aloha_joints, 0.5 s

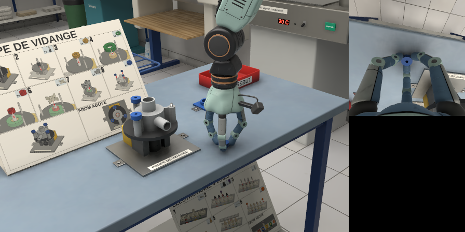R joints -20 27 122 -7 24 -43, 365 144 16, 0 0 -100, 36 93 0, 21, tips 0 -18 148, 16 9 148, -17 9 148. Torso joints 274. Base. Camera -247 751 514, 72 -54 -44, -62 -78 -5
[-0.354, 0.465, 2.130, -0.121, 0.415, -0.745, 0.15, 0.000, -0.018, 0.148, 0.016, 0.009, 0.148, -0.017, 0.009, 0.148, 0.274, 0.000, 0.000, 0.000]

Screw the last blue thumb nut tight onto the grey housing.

[-0.356, 0.415, 2.130, -0.108, 0.464, -0.892, 0.03, 0.000, -0.010, 0.142, 0.005, 0.003, 0.141, -0.005, 0.003, 0.141, 0.274, 0.000, 0.000, 0.000]
